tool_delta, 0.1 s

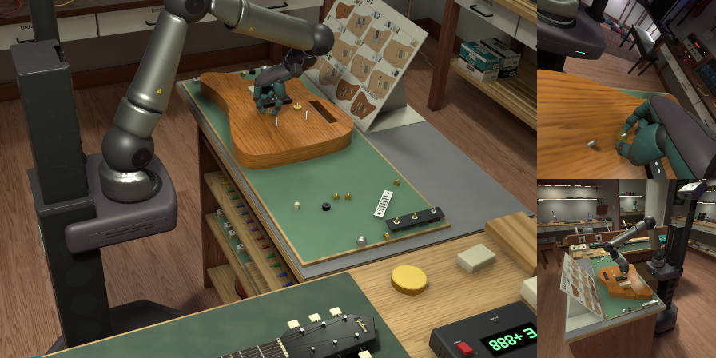R 22 902 1571, -1 100 0, -96 -1 27, 7, tips 15 31 124, 15 63 125, 7 43 73, -10 40 65, -21 39 59. Base. Camera 1831, 1 58 81, 100 -2 0

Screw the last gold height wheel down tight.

R500501500500500530493t501509498i501491498m500500497r500500497l501500498 B500500500
